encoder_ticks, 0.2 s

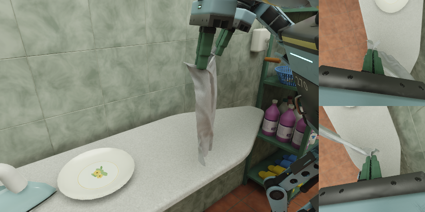R joints 154 -8 -93 74 -71 87 49, 449 138 1193, 36 5 -93, 53 -84 16, 2. L joints 148 53 -92 92 104 -109 -120, 500 343 1198, 13 4 -99, 34 -94 1, 2. Torso joints 420. Camera 504 785 1287, 18 -90 -40, -98 -19 -3
3800,1952,993,2896,1238,3036,2608,2,3727,2654,1007,3092,3228,805,683,2,420

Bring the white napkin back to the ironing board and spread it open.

3801,1952,992,2896,1239,3041,2606,0,3728,2654,1005,3090,3222,803,681,0,420
